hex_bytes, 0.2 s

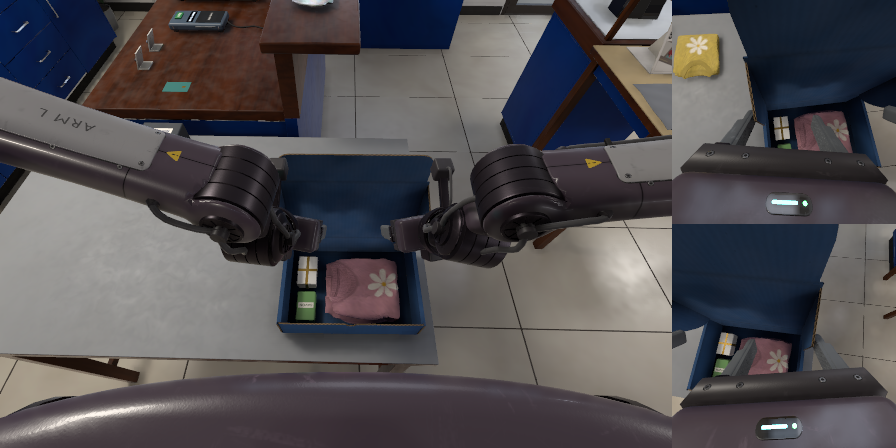R 134 487 305, -11 81 57, 98 0 20, 81. L -70 488 306, 12 81 57, 98 0 -21, 80. Base. Head 0 57. Camera 716, 0 84 54, 100 0 0

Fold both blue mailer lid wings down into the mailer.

80E7EE8048017FC7EF4B77FF8098098008008004BB800800800800800
